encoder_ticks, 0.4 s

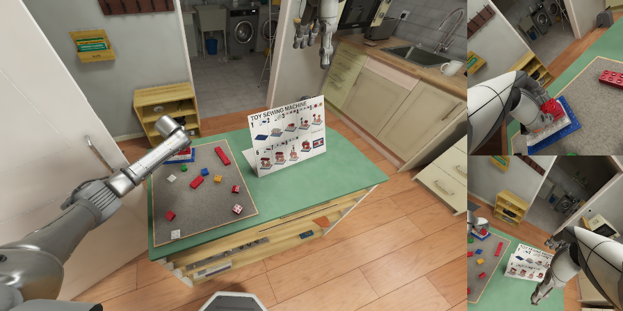R joints 89 59 -39 100 -103 100 -133, 585 -144 590, 0 0 -100, 99 16 0, 104, tips 9 -10 133, 25 112 135, 6 113 135, -11 113 131. L joints 40 30 -38 72 21 -62 48, 781 278 86, 0 0 -100, -99 -16 1, 25, tips 15 -30 134, 25 -71 135, 6 -71 135, -11 -47 60. Torso joints 889. Base. Camera 136 4 736, 67 3 -74, 4 -100 0
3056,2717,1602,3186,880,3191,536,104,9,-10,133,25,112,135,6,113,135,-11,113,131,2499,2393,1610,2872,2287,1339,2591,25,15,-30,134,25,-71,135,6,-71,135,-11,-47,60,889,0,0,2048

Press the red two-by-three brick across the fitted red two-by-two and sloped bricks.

3056,2717,1602,3185,880,3190,536,104,9,-10,133,25,112,135,7,113,135,-11,113,131,2492,2389,1615,2864,2280,1360,2598,11,16,-65,120,23,-52,129,6,-54,128,-11,-46,60,889,0,0,2048
